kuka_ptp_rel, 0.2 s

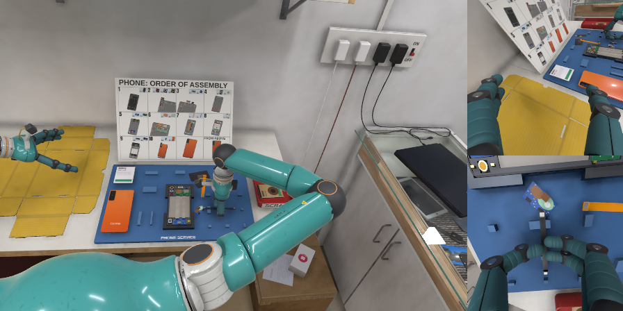R joints 87 96 -65 122 96 -80 54, 424 -336 13, 2 0 -100, 99 -11 2, 0, tips 0 -10 129, 12 7 130, -12 7 130. L joints 91 84 -60 110 -65 32 -125, 580 127 155, 43 -75 -50, -90 -40 -18, 126, tips 0 75 145, 12 -74 147, -12 -74 147. Torso joints 401. Base. Camera -247 -166 849, 73 -21 -65, -19 -98 11

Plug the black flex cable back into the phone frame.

R: PTP_REL {A1 0.21, A2 0.06, A3 0.18, A4 -0.03, A5 0.26, A6 -0.30, A7 -0.03}
